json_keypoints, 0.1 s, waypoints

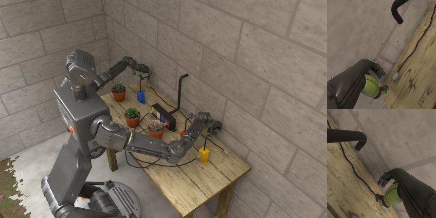R 660 -299 87, 5 -20 -98, 96 28 -1, 26, tips 15 26 124, 24 68 125, 7 67 125, -10 41 66, -22 39 59. L 662 442 82, 18 16 -97, -92 37 -11, 29, tips 15 -25 125, 24 -68 125, 6 -69 125, -10 -40 66, -21 -39 60. Base. Camera -262 -1043 1276, 45 61 -65, 81 -59 1
{"right": {"points": [654.5, -275.6, 204.7, 637.9, -305.6, 87.4, 682.5, -292.7, 87.0], "thumb": [15.3, 26.2, 124.4], "index": [24.0, 67.9, 125.2], "middle": [6.7, 67.4, 125.0], "ring": [-9.6, 40.5, 66.1], "little": [-21.7, 38.9, 59.3]}, "left": {"points": [640.7, 423.0, 198.4, 639.5, 451.1, 79.3, 684.2, 433.0, 84.4], "thumb": [15.1, -24.9, 124.5], "index": [24.0, -68.1, 125.5], "middle": [6.4, -68.7, 125.3], "ring": [-9.7, -40.2, 65.9], "little": [-21.1, -38.7, 59.7]}, "base": [0.0, 0.0, 0.000]}

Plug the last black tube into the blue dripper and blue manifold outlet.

{"right": {"points": [657.8, -279.9, 176.9, 642.6, -306.6, 58.6, 687.2, -293.7, 59.1], "thumb": [15.4, 26.2, 124.0], "index": [24.1, 67.8, 125.1], "middle": [6.9, 68.2, 125.1], "ring": [-9.5, 40.4, 65.5], "little": [-21.5, 38.9, 59.3]}, "left": {"points": [645.9, 412.7, 170.8, 643.6, 441.9, 51.9, 689.4, 424.2, 56.9], "thumb": [14.9, -24.3, 124.8], "index": [24.2, -69.0, 125.1], "middle": [6.2, -69.1, 125.7], "ring": [-9.8, -40.2, 65.9], "little": [-20.8, -38.6, 59.8]}, "base": [-0.1, 0.0, 0.000]}
